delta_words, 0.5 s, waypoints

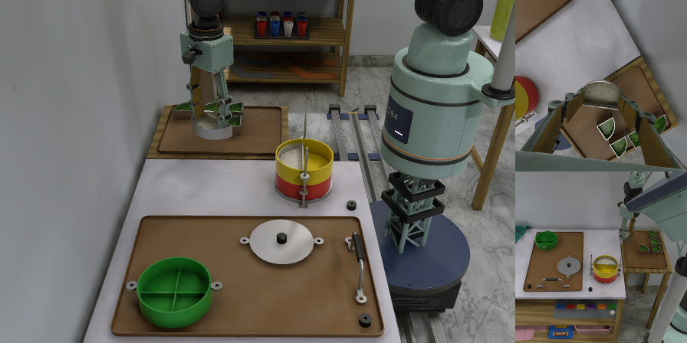R -135 740 1279, -1 100 0, -74 -1 67, 90. Base. Camera 867, 0 59 81, 100 0 0

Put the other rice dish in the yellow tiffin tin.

R right 69 up 29 near 62 ccw 36 tipright 1 close 1 B500500500
